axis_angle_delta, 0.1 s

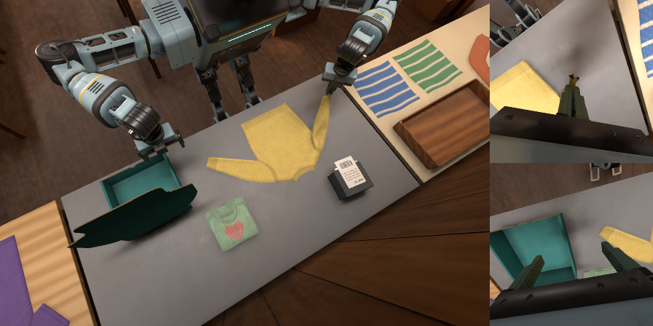R 391 -446 197, 0 0 -100, 0 100 0, 110. L 436 227 153, 0 0 -100, 68 73 0, 3. Base. Camera 783 -379 956, -28 18 -94, 49 87 2

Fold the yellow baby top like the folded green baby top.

right position: 0.0 0.0 -0.1; rotation: -0.47 0.87 0.12 0.1
left position: 0.2 1.3 -1.6; rotation: -0.01 -0.01 -1.00 1.7; gripper: 0.0
base: 0.0 0.0 0.0
